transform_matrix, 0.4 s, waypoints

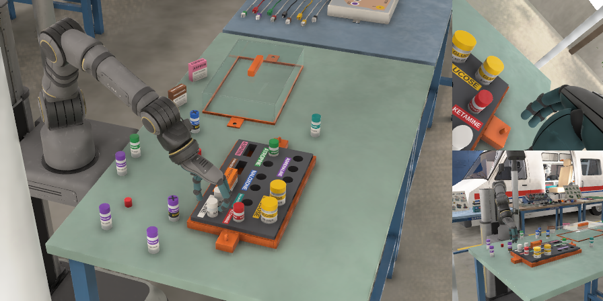R 538 -207 111, 0 1 -100, 99 -17 0, 45, tips 13 11 105, 18 68 106, 3 68 105. Camera 1003 -1361 1120, -29 77 -58, 94 34 -1
matrix: 0.168 0.986 0.003 0.538 0.986 -0.168 0.007 -0.207 0.008 0.002 -1.000 0.111; gripper: 0.045; thumb: 0.013 0.011 0.105; index: 0.018 0.068 0.106; middle: 0.003 0.068 0.105

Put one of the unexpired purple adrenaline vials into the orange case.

matrix: 0.173 0.985 -0.004 0.439 0.985 -0.173 0.004 -0.278 0.003 -0.004 -1.000 0.094; thumb: 0.013 0.010 0.105
